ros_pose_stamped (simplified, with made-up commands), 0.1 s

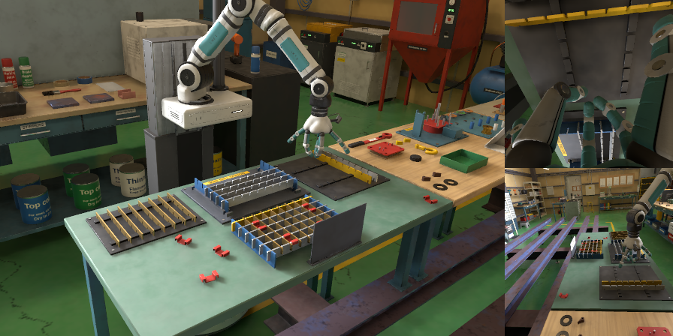R 521 247 91, 0 -1 -100, 51 -86 0, 16, tips 0 -16 146, 113 -36 129, 9 13 147, -9 13 147, -113 -36 129. Base. Camera 1586 -851 703, -73 55 -41, 59 81 3
pose: {position: {x: 0.5214, y: 0.2472, z: 0.0905}, orientation: {x: 0.964, y: 0.266, z: -0.003, w: 0.003}}
gripper: {position: 0.0156}
thumb: {thumb_x: 0.0000, thumb_y: -0.0158, thumb_z: 0.1462}
index: {index_x: 0.1125, index_y: -0.0365, index_z: 0.1289}
middle: {middle_x: 0.0093, middle_y: 0.0131, middle_z: 0.1468}
ring: {ring_x: -0.0093, ring_y: 0.0125, ring_z: 0.1466}
little: {little_x: -0.1127, little_y: -0.0363, little_z: 0.1289}
base: {forward: 0.0000, left: 0.0000, turn_left: 0.000}

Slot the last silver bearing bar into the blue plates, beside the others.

pose: {position: {x: 0.5277, y: 0.2929, z: 0.0869}, orientation: {x: 0.982, y: 0.189, z: 0.000, w: 0.001}}
gripper: {position: 0.0164}
thumb: {thumb_x: 0.0000, thumb_y: -0.0164, thumb_z: 0.1464}
index: {index_x: 0.1124, index_y: -0.0363, index_z: 0.1292}
middle: {middle_x: 0.0097, middle_y: 0.0131, middle_z: 0.1471}
ring: {ring_x: -0.0100, ring_y: 0.0130, ring_z: 0.1470}
little: {little_x: -0.1128, little_y: -0.0363, little_z: 0.1288}
